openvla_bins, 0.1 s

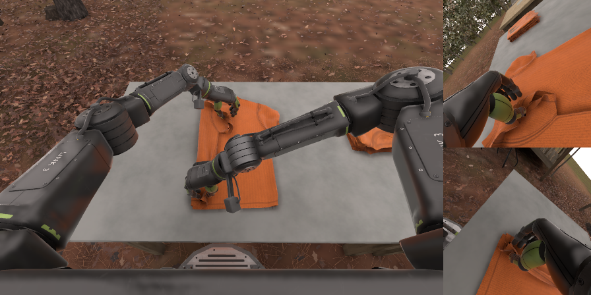R -54 137 559, 3 59 81, -100 -4 6, 17, tips 15 30 124, 21 62 125, 4 63 125, -13 62 121, -28 64 110. L 26 -127 740, 17 53 83, -96 28 2, 21, tips 14 -27 125, 21 -64 125, 4 -64 125, -12 -64 122, -28 -66 109. Base. Head 0 55. Camera 572, 0 -57 -82

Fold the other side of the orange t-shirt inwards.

130 128 128 128 129 127 57 128 127 128 128 129 128 128 128 128 128 129 128 128 129 128 130 128 127 130 130 125 70 129 128 128 128 127 128 128 127 128 128 127 128 128 127 128 128 128 128 128 128
